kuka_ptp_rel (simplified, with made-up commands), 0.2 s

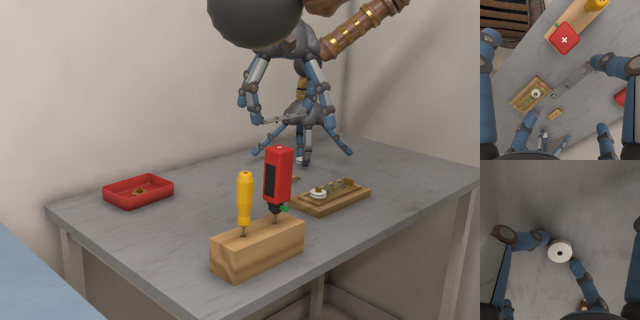R joints 101 81 -131 95 73 -51 -92, 343 -700 18, -1 0 -100, -10 100 0, 54, tips 0 -37 179, 143 0 160, 0 37 179, -146 0 158. L joints 1 67 -86 107 69 -100 -31, 438 -204 279, 0 0 -100, 71 71 0, 122, tips 0 71 179, 116 0 177, 0 -71 179, -116 0 177. Torso joints 515. Base. Camera 496 803 519, 2 -95 -32, -100 -3 2

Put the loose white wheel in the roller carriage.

R: GRIP(47.9)
R: SET_thumb({thumb_x 0.0, thumb_y 2.7, thumb_z 0.0})
R: SET_middle({middle_x 0.0, middle_y -3.4, middle_z -0.1})
L: GRIP(107.2)
